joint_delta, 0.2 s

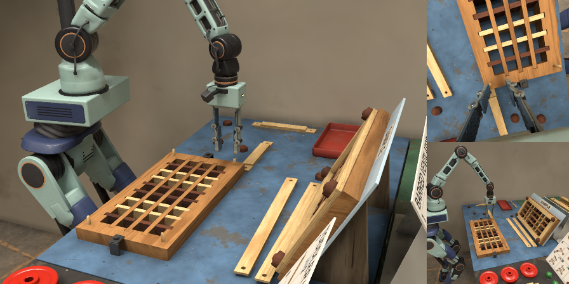R joints -17 37 -23 112 23 36 76, 485 -13 91, 0 -1 -100, -99 12 0, 42. Torso joints 356. Base. Camera 871 -1296 658, -29 88 -38, 95 30 -3

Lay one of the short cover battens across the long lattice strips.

R451525501451504523558500
